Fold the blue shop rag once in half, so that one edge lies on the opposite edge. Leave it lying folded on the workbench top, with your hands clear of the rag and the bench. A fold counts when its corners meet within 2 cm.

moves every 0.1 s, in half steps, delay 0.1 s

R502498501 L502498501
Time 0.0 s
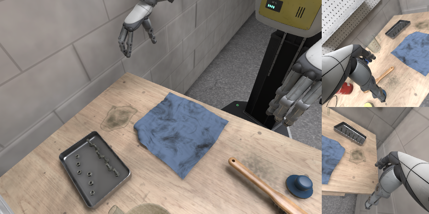C548 R471598410500600500416500445104t509490633i525612635m507613635r489613631e490558511 L560579316500600500584500555104t509510633i525388635m507387635r489387631e653572298

R502500497t501503501i500497501m500496500r500496500 L495500504t501496501i500504501m500504500r500504500
R504500488500498500500t501507501i500493501m500493500r500493500 L487500508500498500500t501493501i500507501m500507500r500507500
R506504472500496500500t502510500i500490500m500490500r500490500 L469504512500496500500t502490500i500510500m500510500r500510500e467494498
R509506454499494502500t502511500i500490499m500489500r500490500 L449510515499494502500t502490500i500510500m500511500r500510500e451484499
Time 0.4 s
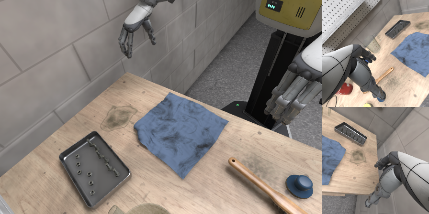C548 R471598407500600500417500444091t510497634i525604636m506606635r489606631e490559508 L556580317500600500583500556092t510503634i525396636m506394635r489394631e649572298

R512510437499490502500t502509500i500491499m500489500r500489500 L429518519499490502500t502490500i500510500m500511500r500511500e429498502
R512514422499488502500t501509500i500491500m500489500r500489500 L415526524499488502500t502490500i500510500m500511500r500511500e408514510
R513518415499488502500t502510500i500490500m500489500r500489500 L408536527499488502500t502490500i500510500m500511500r500511500e409504512
R515522412499488502500t502510500i500490500m500490500r500490500 L408546527499488502500t502490500i500510500m500510500r500510500e413510518
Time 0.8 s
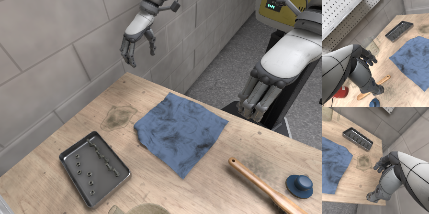C548 R473602391500600500422500438066t512509634i525592635m506592635r489592631e488562494 L539585321500600500578500562065t512490634i525409636m506408635r489408631e632571300

R517524413496488502500t501503500i500495500m500495500r500495500 L417556526498488503500t501497500i500504500m500505500r500505500e417530526
R516528415496488502500t501503500i500496500m500496500r500496500 L424566526498488503500t500497500i500504500m500504500r500504500e427540528
R516536417496488502500t500499500i500499500m500499500 L433576523499488504500t500499500m500501500e440550531
R514542421499488502500t500504500i500497500m500498500r500499500 L443586517499488504500t500494499i500504499m500502499e452556532
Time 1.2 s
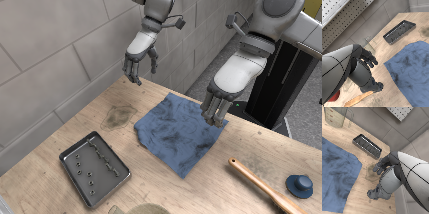C548 R476607375499600499427499432055t513514634i525586635m506585635r489586631e489565482 L524597326500600499573501568055t513485634i525414636m506415635r489414631e620575303

R512550429499488502500t500501500i500499500 L456594512499488502500t500498500i500501500m500501500e466556530
R511558438498488503500 L470596510499488502500e478554526
R509560457496490502500t500506500i500496500m500498500 L484586508498490503500
R508554476496492502500t500501500i500499500m500501500 L492572507498492503500
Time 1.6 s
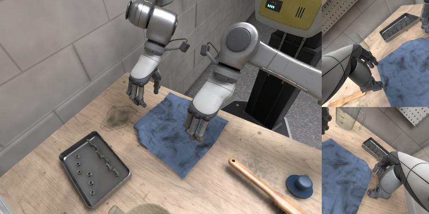C548 R478620359498600499433498425051t513516634i525584635m506584635r489585631e493572467 L515618328499600498567502575051t513483634i525416636m506416635r489415631e612588310

R504540491497494500500i500501500m500501500 L498550503499494502500
R501526498497496500500i500502500 L500532503
R502514501 L502516501500498500500
L502506501500498500500
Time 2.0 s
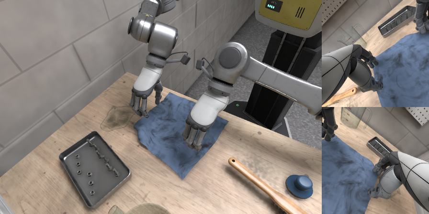C548 R478626358498600497436497423051t513517634i525584635m506585635r489585631e494576467 L514626328498600498564503577051t513483634i525416636m506416635r489415631e612593312

hold
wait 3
R502496504 L502496504
hold
R502496504 L502496504
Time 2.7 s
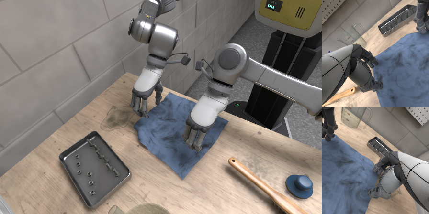C548 R479627358498600497436497423052t513517634i525584635m506585635r489585631e493576467 L514627328498600498564503577051t513483634i525416636m506416635r489415631e612593312

hold
hold
R502502501 L502500501
R500516500 L498516499
R497534498502498501500 L497534498
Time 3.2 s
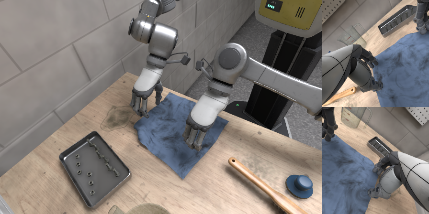C548 R478628358498600497436497423052t513517634i525584635m506585635r489585631e494577467 L514628328498600498564503577051t513483634i525416636m506416635r489415631e612594313

R497544498 L498544499
R498542499 L500542500
R500530503 L500530500e504512505
R502518504t500502500i500498500m500498500r500498500 L503520502t500499500i500502500m500502500r500502500e500506503
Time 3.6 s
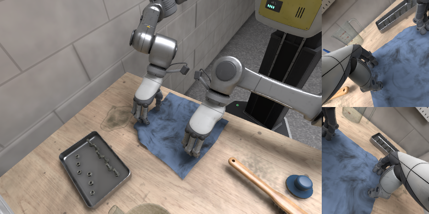C548 R478636358498600498437497423052t513517634i525584635m506585635r489585631e495581466 L513636328499600498564503577051t513483634i525416636m506416635r489415631e613598314

R503508502t500504500m500499500r500497500 L502508501t500498500m500501500e500502500
Rt501508499i500496499m500498499r500494500 L502502501t500493499i500505499m500502499r500506500
R502504501t501513498i500493499m500496499r500494500 L500502500499500502500t501488499i500507499m500503500r500506500
Rt501515498i500493499m500495499 Lt501489499m500503500r500505500
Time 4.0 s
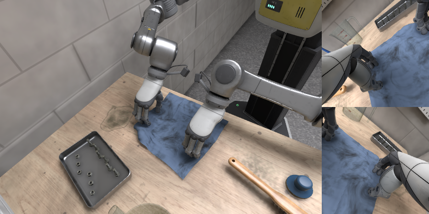C548 R478637358498600498437497423044t514521634i525581635m506583635r489581631e495581466 L514637328498600498564503577045t514480634i525420635m506418635r489419631e613598314

Rt500512498i500494500m500496500r500497500 L500504503t500501501i500501501r500501500
R502504501499500502500t500505500m500497500r500496500 Lt500502501i500502500m500504500r500502500
Rt500506499i499495500m500496500r500495500 L500504503499500502500t500500501i500503500m500505500r500503500
Rt499506499i499495499m500495499 Lt500499501i500505500r500505500
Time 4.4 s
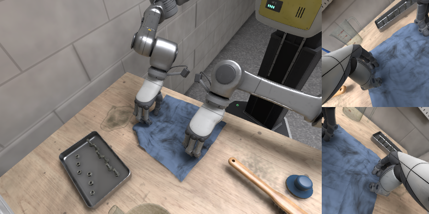C548 R478638358497600498437496423025t516534632i524573635m506577634r489575631e495582466 L513637328497600497564504577033t515473634i525425635m506423635r489424631e613598314

Rt500506499i500495499m500495500r500496500 Lt500498500i500504500m500505500r500504500
R500502500497500500500t499505499i500496499m500496500r500497500 Lt500499500i500501500m500501500r500504500
R500502500t499503500i500497500m500497500r500497500 Lt500493499i500503499m500502500r500505500
R502502501t499503500i500497500m500497500r500497500 L500506503499500502500t501487497i499506498m500503499
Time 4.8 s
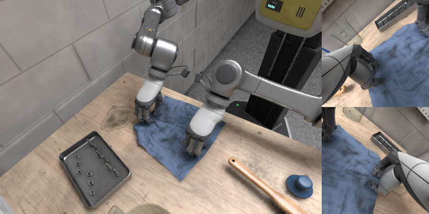C548 R478638358497600497437495423014t517540631i524568633m506572634r489571631e495582466 L513637328497600497564504577029t515472634i525428635m506426635r489428631e613598314

Rt499503500i500497500m500497500r500497500 Lt501486497i499507498
Rt499503500i500497500m500497500r500497500 Lt500490498m500503499r500502500
Rt499503499i500497500m500497500r500497500 Lt499495499i500503500m500502500
R502502501499500502500t499503499i500497500m500497500r500497500 L502500501497500500500t499497499i500503500m500503500r500502500
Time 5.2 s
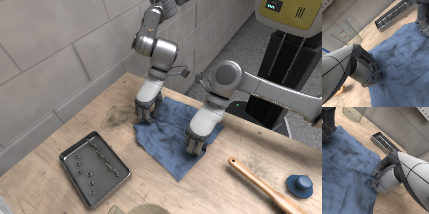C548 R478638357497600496437495423007t518543631i524565634m506568634r489567631e495582467 L513638328497600497564505577009t517458631i524435633m506430634r489432631e613599314

Rt499503499i500497499 Lt499498499r500502500
R503502502t499502500i500497500m500498500r500498500 L500500503t499497500i500503500m500503500r500503500
Rt499502500i500498500 Lt499498500
Rt499502500i500498500m500498500r500498500 L500500503499500502500t499498500i500502500m500502500r500502500
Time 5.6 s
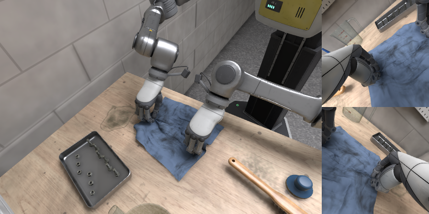C548 R478638357496600496437494423002t518545630i524562633m506565634r489564631e495582467 L513638328496600496564506577004t518456631i524438633m506433634r489435631e613599314

Rt499502500i500498500m500498500r500498500 Lt499497500i500502500m500503500r500502500
R503500502t499502500r500498500 Lt499497500i500502500r500502500
Rt499503499i500497499m500498500r500498500 L502498501t499497500i500502500m500502500r500502500
Rt499503499m500498500r500498500 Lt499497499i500503499m500502500r500503500
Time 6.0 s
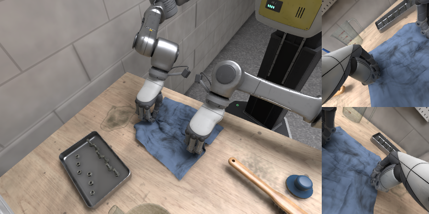C548 R478638357496600496437494423000t518547631i524561634m506563634r489561631e495582467 L513638328496600495564506577000t518453631i524440634m506436634r489438631e613599314

R500498503t499504499 L502498501t499497499i500504499m500503500
Rt499503499 Lt499497499r500502500
Rt499504499i499496499m500499500r500499500 L502496501t499497499
R503496502t499504499 Lt499497499i499503499m500501500r500502500
Rt499504499m500499500 L502496501t499496499m500501500
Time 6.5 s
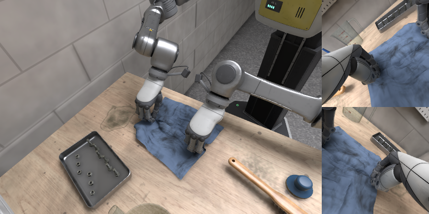C548 R478638357496600496437495423000t518547631i524561634m506562634r489560631e495582467 L513638328496600495564506577000t518453631i524441634m506439634r489441631e613599314

Rt499504499m500499500r500499500 Lt499496499m500501500
Rt500505498i500495499m500498500 Lt499496499i500504499
Rt500505498r500499500 Lt499496499m500501500r500501500
Rt500505498 Lt499496499i500505499
R502496501t500505498i499495498r500499500 L500496503t500495499m500501500
R502492501t500505498r500499500 L500492503t500495498m500502500r500501500
R502486501t500505498 L502486504t500494498i499506498r500502500
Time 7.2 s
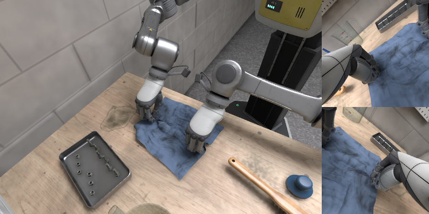C548 R478637357496600496437495423000t518547631i525560634m506560634r489558631e495582467 L513637328496600495564506577000t518452632i525441634m506441634r489443631e613599314

R502482504t500505499m500499500 L503482502t500494498
R504476505t500505499 L505476504t500494498m500501500
R504472505t500505498i499494498 L504472505t500494498
R505470506t500506498m500499500r500499500e500496497 L505470506t499505502i500501501m500501501r500503500
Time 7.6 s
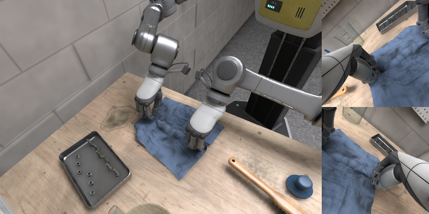C548 R478634358496600496437494423000t518548632i525560634m506559634r489558631e494579467 L513634328496600495564506577000t518452632i525442635m506442634r489444631e613597313

R508470506t500506498 L505470506t499503503i500503501m500503501r500504500
R506478505t500506498 L505478506i500504500
Rt500505498i499494499m500499500r500499500 Lt499500500i500502499m501500500r500498500
Rt500505498 L502496501t501492497i499506498m500503499
